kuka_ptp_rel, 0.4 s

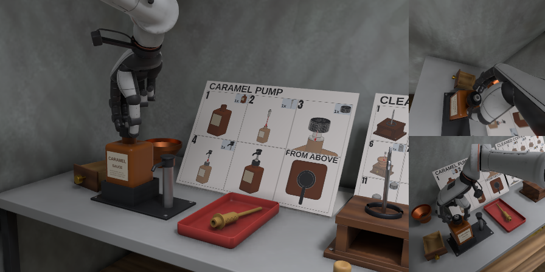R joints 11 4 102 18 68 -92, 599 23 182, 1 -2 -100, 67 74 0, 55, tips 21 29 177, 33 104 178, 9 105 178, -14 57 94, -30 56 84. Torso joints 395. Camera -331 -546 400, 90 37 -22, 38 -92 2

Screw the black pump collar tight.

PTP_REL {A1 0.59, A2 12.32, A3 -15.51, A4 -10.79, A5 28.64, A6 -36.50}
GRIP(40.0)
SET_thumb({thumb_x 0.3, thumb_y 7.3, thumb_z -1.0})
SET_index({index_x 0.3, index_y -6.3, index_z -0.9})
SET_middle({middle_x -0.5, middle_y -3.8, middle_z -0.9})
